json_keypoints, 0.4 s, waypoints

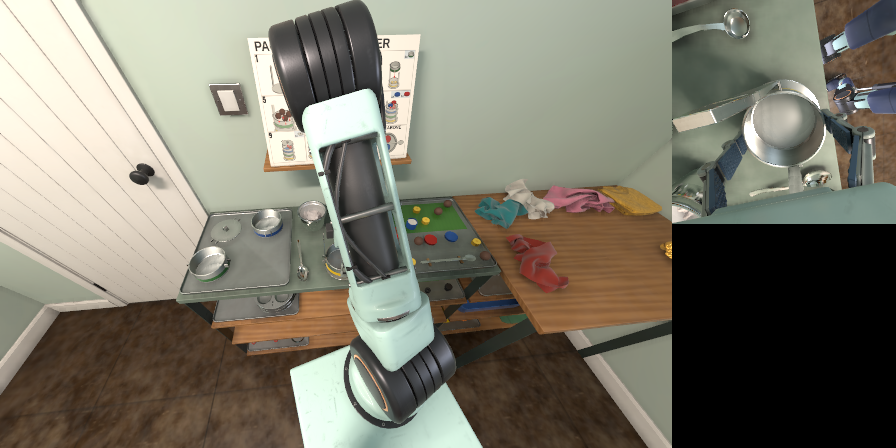R 390 -59 39, 0 0 -100, -97 24 0, 115. Base. Head -20 48. Camera -7 108 689, 63 -23 -74, -34 -94 0
{"arm": {"points": [390.0, -59.2, 159.1, 455.4, -75.3, 39.0, 324.3, -42.6, 39.2]}, "base": [0.0, 0.0, 0.000], "head": [-0.349, 0.839]}

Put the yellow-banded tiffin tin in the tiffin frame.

{"arm": {"points": [390.0, -59.2, 157.1, 463.2, -77.3, 37.0, 316.5, -40.6, 37.2]}}
